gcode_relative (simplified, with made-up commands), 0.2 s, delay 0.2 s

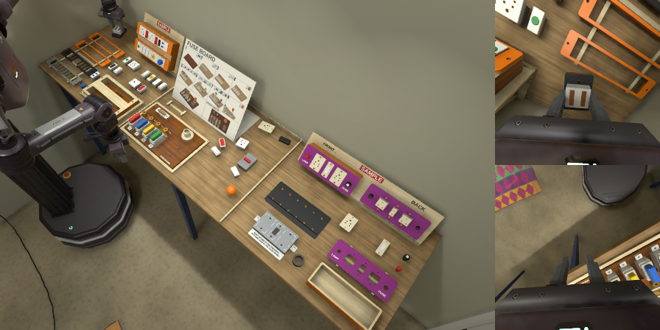R 418 -337 132, 0 -1 -100, 0 100 -1, 32. L 505 516 107, 0 0 -100, -80 60 0, 41. Base. Camera 634 -1217 1270, 18 50 -85, 94 -33 0

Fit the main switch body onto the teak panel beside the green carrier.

T1 G91 G1 X-1.7 Y-3.0 Z-0.3 A0.1 B-0.1 C0.0 S32.0
T2 G91 G1 X-1.8 Y-2.9 Z2.4 A0.1 B-0.1 C0.0 S31.3
M100 (base) -21.8 -45.2 0.4
